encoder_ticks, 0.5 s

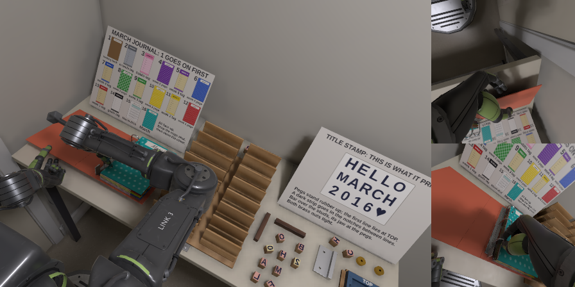R joints 72 4 -94 96 45 -90 97, 416 85 79, -17 0 -98, 98 -6 -17, 0, tips 9 49 121, 18 48 124, 6 45 63, -10 43 56, -22 42 51. L joints -16 22 -32 132 149 85 62, 355 242 54, 89 43 -12, 11 6 99, 42, tips 15 -18 124, 24 -75 125, 6 -75 125, -10 -41 66, -21 -39 59. Torso joints 460. Base. Camera 62 -296 824, 62 13 -77, 42 -89 19
2869,2088,980,3137,2559,1018,3151,0,9,49,121,18,48,124,6,45,63,-10,43,56,-22,42,51,1866,2303,1688,3551,3741,3010,2751,42,15,-18,124,24,-75,125,6,-75,125,-10,-41,66,-21,-39,59,460,0,0,2048

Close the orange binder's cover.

2859,2088,972,3140,2546,1022,3157,0,19,78,104,24,18,105,6,45,63,-10,43,56,-22,42,51,1902,2293,1698,3525,3763,3005,2733,42,15,-18,124,23,-75,125,6,-75,125,-10,-41,66,-21,-39,59,460,0,0,2048
